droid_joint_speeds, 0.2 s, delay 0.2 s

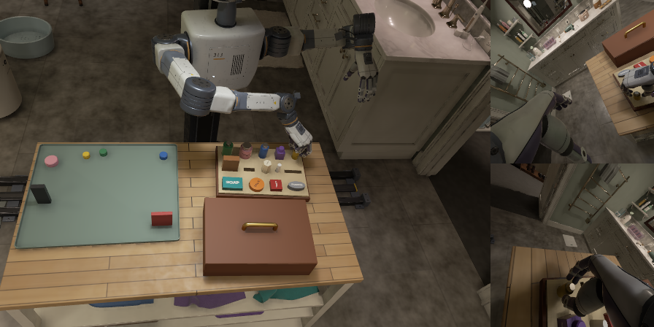R joints 103 -1 -105 97 64 -56 71, 468 192 78, 1 2 -100, 76 64 2, 27, tips 15 25 124, 23 68 126, 6 68 125, -10 42 57, -22 41 51. L joints 94 88 -50 121 93 -97 33, 400 391 299, 0 0 -100, -100 0 0, 96, tips 15 12 123, 21 -106 124, 4 -106 125, -13 -107 122, -28 -104 102. Torso joints 622. Base. Camera 1244 -475 1153, -55 32 -77, 33 93 15

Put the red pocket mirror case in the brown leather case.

[0.25, 0.28, 0.11, 0.16, 0.30, -0.12, -0.07, 0.79, 0.001, 0.020, -0.002, 0.000, -0.012, -0.002, 0.000, -0.011, -0.003, 0.000, -0.005, 0.011, 0.003, -0.004, 0.011, 0.01, -0.03, 0.00, -0.01, -0.01, -0.02, 0.01, 0.00, 0.000, 0.000, 0.000, 0.000, 0.000, 0.000, 0.000, 0.000, 0.000, 0.000, 0.000, 0.000, 0.000, 0.000, 0.000, -0.004, 0.000, 0.000, 0.00]
